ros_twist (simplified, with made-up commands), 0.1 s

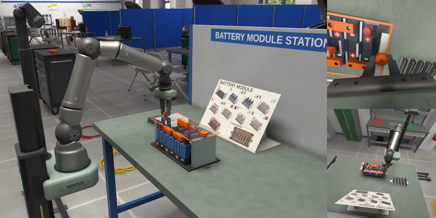R 510 -70 158, 0 0 -100, -25 97 0, 29. Base. Camera -237 -1271 634, 50 81 -31, 85 -53 -2

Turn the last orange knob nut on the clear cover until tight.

twist: {linear: {x: 0.000, y: 0.000, z: 0.000}, angular: {x: 0.00, y: 0.00, z: -0.18}}
gripper: {position: 0.000}
cmd_vel: {linear: {x: 0.000, y: 0.000}, angular: {z: 0.00}}
